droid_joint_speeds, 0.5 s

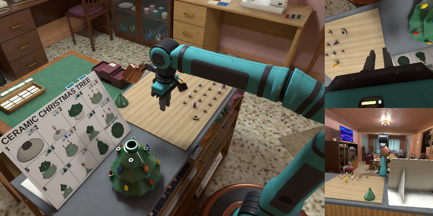R joints 9 -13 106 1 87 1, 513 -65 175, 0 1 -100, 16 99 2, 22. Camera 227 590 812, 31 -67 -67, -91 -41 -1

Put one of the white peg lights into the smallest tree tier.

[0.46, 0.09, 0.04, 0.00, -0.13, -0.24, 0.80]
